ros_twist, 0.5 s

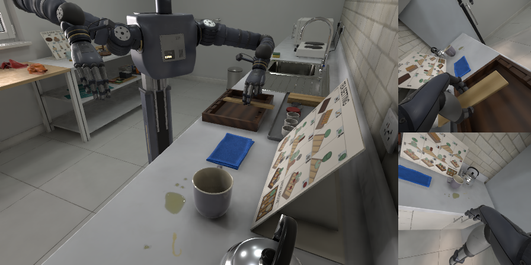R 388 -412 1125, 0 0 -100, 100 0 0, 96, tips 15 -12 123, 21 106 124, 4 106 125, -13 107 122, -28 104 102. L 460 163 982, 7 -12 -99, -50 85 -14, 37, tips 15 -21 124, 24 -73 125, 6 -73 125, -10 -42 56, -22 -42 51. Base. Camera 1137 -576 1364, -71 51 -48, 58 82 0

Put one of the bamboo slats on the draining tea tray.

right_twist: {linear: {x: 0.000, y: 0.000, z: 0.000}, angular: {x: 0.00, y: 0.00, z: 0.00}}
right_gripper: {position: 0.096}
right_thumb: {thumb_x: 0.000, thumb_y: 0.000, thumb_z: 0.000}
right_index: {index_x: 0.000, index_y: 0.000, index_z: 0.000}
right_middle: {middle_x: 0.000, middle_y: 0.000, middle_z: 0.000}
right_ring: {ring_x: 0.000, ring_y: 0.000, ring_z: 0.000}
right_little: {little_x: 0.000, little_y: 0.000, little_z: 0.000}
left_twist: {linear: {x: -0.014, y: -0.143, z: -0.034}, angular: {x: -0.03, y: -0.02, z: -0.01}}
left_gripper: {position: 0.022}
left_thumb: {thumb_x: 0.000, thumb_y: 0.000, thumb_z: 0.000}
left_index: {index_x: 0.000, index_y: 0.000, index_z: 0.000}
left_middle: {middle_x: 0.000, middle_y: 0.000, middle_z: 0.000}
left_ring: {ring_x: 0.000, ring_y: 0.000, ring_z: 0.000}
left_little: {little_x: 0.000, little_y: 0.000, little_z: 0.000}
cmd_vel: {linear: {x: 0.000, y: 0.000}, angular: {z: 0.000}}
